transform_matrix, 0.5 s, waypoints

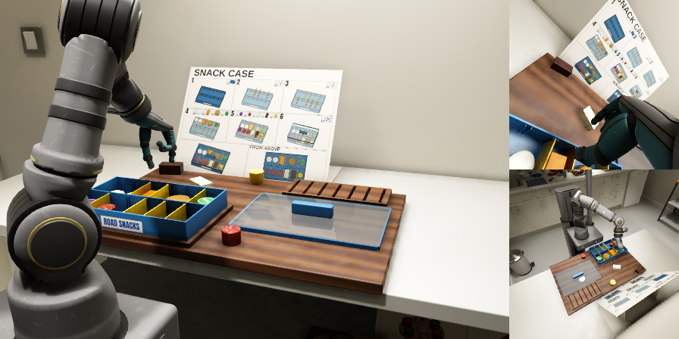R 477 107 111, -5 -9 -99, 94 -34 -2, 26, tips 12 13 105, 12 67 106, 5 36 62. Base. Camera -365 -441 406, 88 35 -31, 36 -93 -2
matrix: 0.332 0.942 -0.051 0.477 0.938 -0.335 -0.092 0.107 -0.104 -0.018 -0.994 0.111; gripper: 0.026; thumb: 0.012 0.013 0.105; index: 0.012 0.067 0.106; middle: 0.005 0.036 0.062
base: 0.000 0.000 0.000

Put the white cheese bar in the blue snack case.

matrix: 0.535 0.838 -0.108 0.565 0.823 -0.546 -0.158 0.074 -0.192 -0.004 -0.981 0.079; gripper: 0.027; thumb: 0.012 0.012 0.105; middle: 0.005 0.037 0.062
